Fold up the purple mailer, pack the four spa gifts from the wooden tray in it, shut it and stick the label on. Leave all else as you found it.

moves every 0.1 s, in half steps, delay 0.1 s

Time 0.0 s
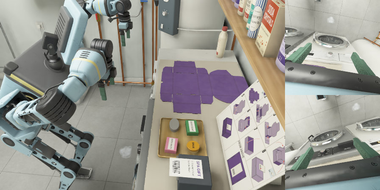C538 R453652454500600499518501598110e424615385 L466645576500600499518500598110e398605610

hold
R500496500e506506501 L500496500
R500484500e514514502 L498484499e502494505
R498472499e520512505 L498472499e504484506
R498460499e516502508 L499460502e500470504
R500450500e515490511 L499450502e500462500
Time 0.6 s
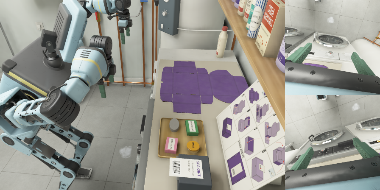C538 R453647454500600499518501598110e426616385 L465641576500600499518501598110e398604611

R500452500e510484511 L500450500501500498500e500462500
R500454500498500499500e507480510 L500454500e500462500
R500458500e505478509 L500458500e498460499
R499460502e503476508 L500460500e498460499
R500460500e502476505 L500460500e500460500
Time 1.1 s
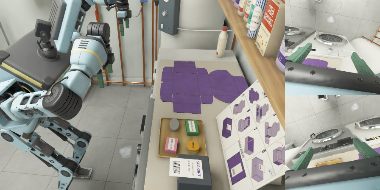C538 R453634454501600499518501598110e428612388 L465628576501600500518500598110e398593611

R500456500e502472505 L500458500e500458500
R500456500e500468504 L500456500e498458499
R500458500e497466503 L500458500e499458497
R500462500e495464502 L500462500e500460500
R502464501e493462501 L502462501e500460500
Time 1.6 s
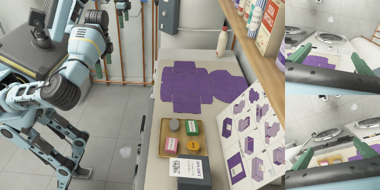C538 R453622454501600499518501598110e429603390 L465616576501600500518500598110e398581610

R502468501e494464499 L502466501e502462501
R502480501e495472497 L503478499499500502500e501468503
R503492499502500501500 Le504484502
hold
hold
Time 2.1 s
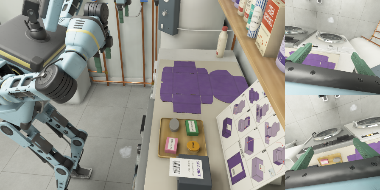C538 R453617454500600499518501598110e427595390 L466610576500600499518501598110e398573611

hold
hold
hold
L500500500
L498502504500498500500
L498504510498496499500
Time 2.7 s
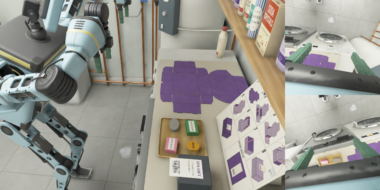C538 R453617454500600499518501598110e427596390 L466610576500600499518501598110e398573611

L495506515496494498500
L493510521496490500500
L491514524496488500500e484516517
R500500500 L490518526494488499500e480520519
L487520527491488500500e480528524
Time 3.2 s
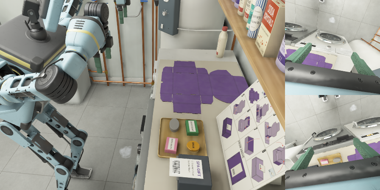C538 R453617454500600499518501598110e427596390 L464613581501600496510504599110e396577614

L487526527491486500500e482536525
L488532525491486500500e484540526
L488538521490486502500e486546526
L490540517488486503500e488550525
L492546512486488502500
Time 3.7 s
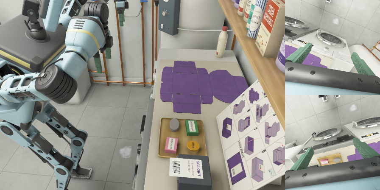C538 R453617454500600499518500598110e427596390 L460621588501599486497514599110e391587621

L494548504486488502500
L496552494487490505500e502562519
L499552484487492505500e509562515
L502552472487496505500e517566512
L507552461487498505500e528566506
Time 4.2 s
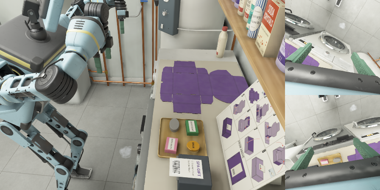C538 R453617454500600499518501598110e427596390 L459635587500596473487527595110e390604627

L512554450486500507500e539568502
L514550440488500508500
L515544430490502507500
L514540423491506505500e555548486
L514532416494508504500e560536479
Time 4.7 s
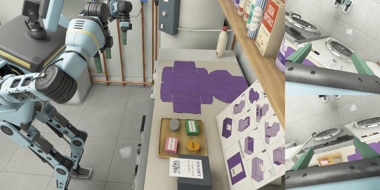C538 R453617454500600499518501598110e427596390 L463649571494592462486536592110e401621627

L511524413497510503500e565526473
L509522409499512502500e567520469
L506516410502512501500e567510465
L501510412504514500500e566502462
L498506418507514499500e561492462
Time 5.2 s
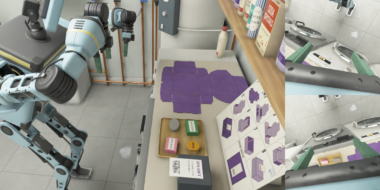C538 R453616454500600499518501598110e427596390 L465655547488592463494537593110e418628620

L496506423511512496500e561484458
L492502430511512494500e553478461
L491502439513512495500e550472459
L490502445514512493500e545466459
L489502451515510491500e542466457
